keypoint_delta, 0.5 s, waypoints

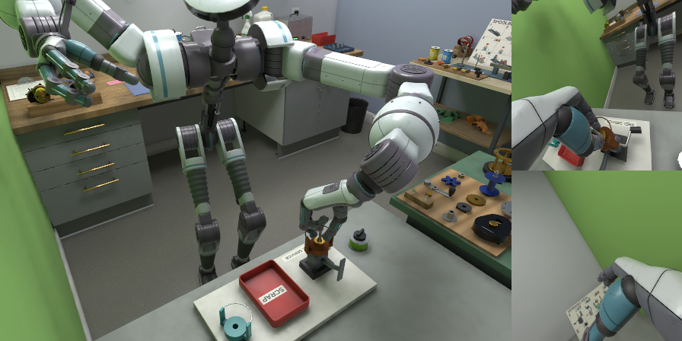R -262 217 623, 88 39 -26, -20 -19 -96, 119, tips 21 -14 152, 30 130 154, 6 130 155. L 153 599 647, 0 100 -2, 96 0 -29, 2, tips 21 -42 153, 24 -74 155, 9 -54 92. Base. Camera 735, 0 54 84, 100 0 0

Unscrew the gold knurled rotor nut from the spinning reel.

R499501500501499500501499500t500500500i500500500m500500500 L497506499487501495514501514t500498500i500502500m500500500 B500500500
